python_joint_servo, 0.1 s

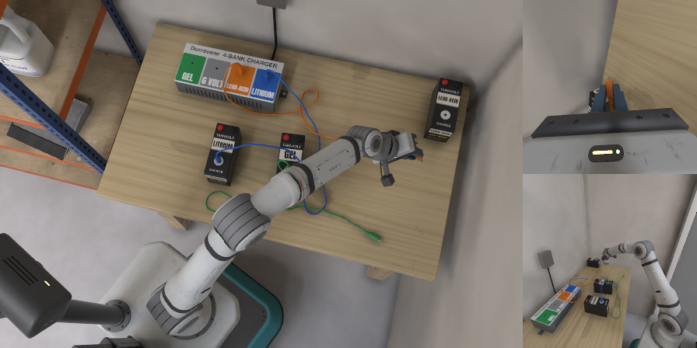R joints 15 33 83 -44 32 -29, 746 -262 124, 48 -50 -72, -52 50 -69, 13. Torso joints 369. Base. Camera 188 -281 1538, 19 21 -96, 61 -79 -6
arm.servo_j([0.255, 0.576, 1.454, -0.759, 0.555, -0.505])
arm.gripper.move(0.013)
torso.move(0.369)
base.move(0.000, 0.000, 0.000)

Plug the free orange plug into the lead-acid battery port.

arm.servo_j([0.263, 0.618, 1.353, -0.626, 0.524, -0.362])
arm.gripper.move(0.000)
